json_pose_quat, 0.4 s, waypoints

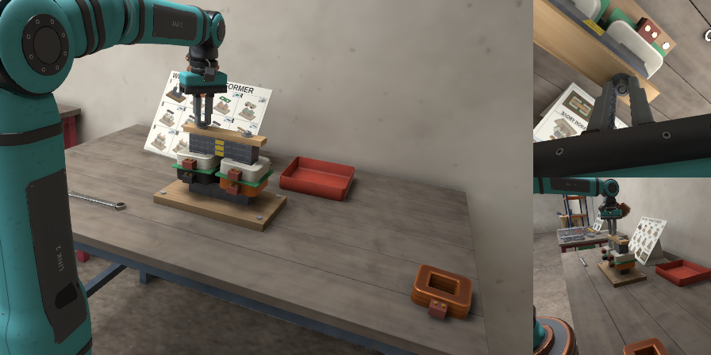R 595 131 226, 1 0 -100, -88 48 0, 17. Camera -224 -523 520, 81 44 -39, 51 -86 8
{"arm": {"position": [0.595, 0.131, 0.226], "rotation": [0.003, -0.511, 0.859, -0.001], "gripper": 0.017}}

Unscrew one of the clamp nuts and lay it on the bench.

{"arm": {"position": [0.594, 0.130, 0.226], "rotation": [-0.002, -0.861, 0.509, 0.001], "gripper": 0.013}}
